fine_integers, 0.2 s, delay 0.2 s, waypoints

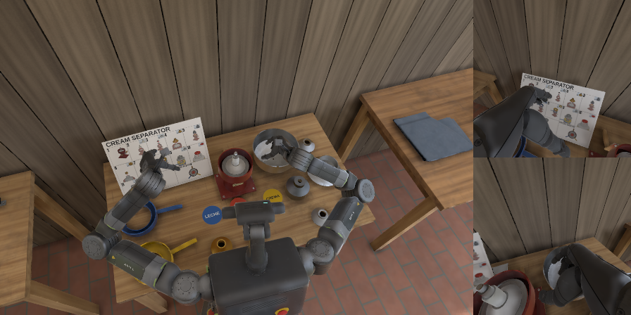R 547 -172 983, 31 57 -76, 87 -48 0, 40, tips 15 9 125, 15 85 126, 6 43 73, -10 42 63, -21 39 57. L 520 231 1081, 41 -49 -77, -77 -64 0, 96, tips 15 12 123, 21 -106 124, 4 -106 125, -13 -107 122, -28 -104 102. Base. Camera -122 126 2040, 52 -13 -84, -23 -97 1
54717,-17220,98259,-22913,-13481,-8354,4002,1505,898,12474,1480,8492,12576,646,4307,7251,-1004,4155,6288,-2141,3946,5721,52044,23142,108098,24571,-11455,8920,9600,1503,1196,12309,2110,-10564,12424,396,-10618,12530,-1255,-10691,12154,-2813,-10437,10222,0,0,0

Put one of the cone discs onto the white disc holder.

57579,-26283,95153,-23212,-13112,-8451,4111,1515,761,12468,1483,8547,12594,570,4339,7368,-1002,4036,6520,-2130,3937,5858,51958,23111,108102,24452,-11511,9052,9600,1500,1194,12310,2112,-10563,12425,396,-10616,12531,-1257,-10691,12154,-2814,-10436,10223,-24,75,1
